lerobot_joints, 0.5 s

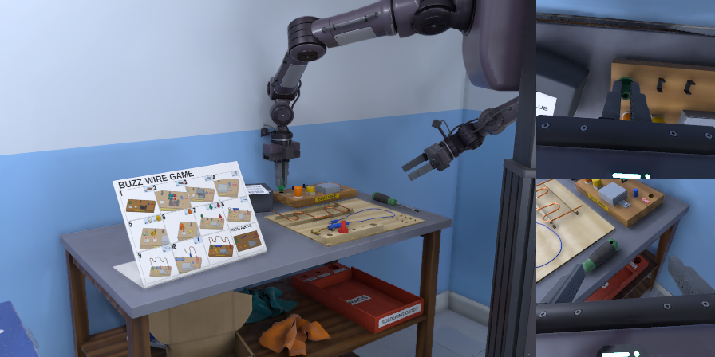R joints 63 11 -113 71 -6 14 60, 447 186 88, 1 84 -54, 100 -1 0, 110. L joints 50 72 -79 62 -61 2 118, 399 582 61, 0 0 -100, 62 -78 0, 11. Torso joints 741. Base. Camera -1231 496 459, 97 8 -23, 8 -100 0
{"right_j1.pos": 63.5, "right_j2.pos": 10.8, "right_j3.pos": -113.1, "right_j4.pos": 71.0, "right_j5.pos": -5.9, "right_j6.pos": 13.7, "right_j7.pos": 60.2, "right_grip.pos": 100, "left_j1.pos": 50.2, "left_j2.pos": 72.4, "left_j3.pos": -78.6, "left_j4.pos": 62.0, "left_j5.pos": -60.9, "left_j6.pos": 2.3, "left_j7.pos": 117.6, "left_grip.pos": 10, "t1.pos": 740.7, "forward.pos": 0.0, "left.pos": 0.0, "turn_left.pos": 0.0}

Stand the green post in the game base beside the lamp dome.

{"right_j1.pos": 63.5, "right_j2.pos": 10.8, "right_j3.pos": -113.1, "right_j4.pos": 70.9, "right_j5.pos": -5.9, "right_j6.pos": 13.8, "right_j7.pos": 60.2, "right_grip.pos": 100, "left_j1.pos": 49.3, "left_j2.pos": 71.4, "left_j3.pos": -78.8, "left_j4.pos": 60.7, "left_j5.pos": -59.7, "left_j6.pos": 2.5, "left_j7.pos": 117.3, "left_grip.pos": 5, "t1.pos": 740.7, "forward.pos": 0.0, "left.pos": 0.0, "turn_left.pos": 0.0}
